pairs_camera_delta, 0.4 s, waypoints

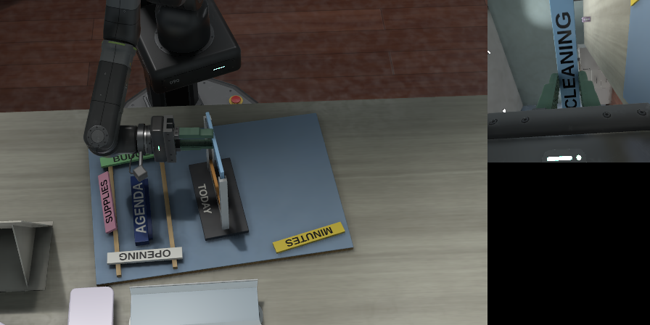R -77 -51 1770, 100 -1 -1, 1 59 81, 27. Camera 1619, -1 -59 -81

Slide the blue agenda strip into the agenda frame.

position x=+1 y=+40 z=+54 rotation rx=-0.1 ry=+0.0 rz=+0.1 grip=-26
